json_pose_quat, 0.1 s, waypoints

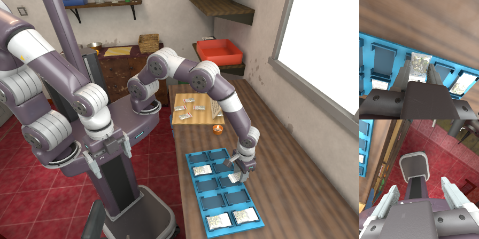R 263 -98 323, 0 0 -100, 0 -100 0, 94. L 498 312 64, 0 0 -100, 88 -47 0, 38. Base. Camera 696 -228 785, -57 55 -61, 72 69 -4
{"right": {"position": [0.263, -0.098, 0.323], "rotation": [0.001, 1.000, 0.000, -0.001], "gripper": 0.094}, "left": {"position": [0.498, 0.312, 0.064], "rotation": [0.001, -0.858, -0.514, 0.000], "gripper": 0.038}, "base": [0.000, 0.000, 0.000]}

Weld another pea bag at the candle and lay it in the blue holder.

{"right": {"position": [0.262, -0.098, 0.324], "rotation": [0.001, 1.000, 0.000, 0.000]}, "left": {"position": [0.531, 0.258, 0.060], "rotation": [-0.003, -0.872, -0.490, 0.000], "gripper": 0.032}, "base": [0.001, 0.000, 0.001]}
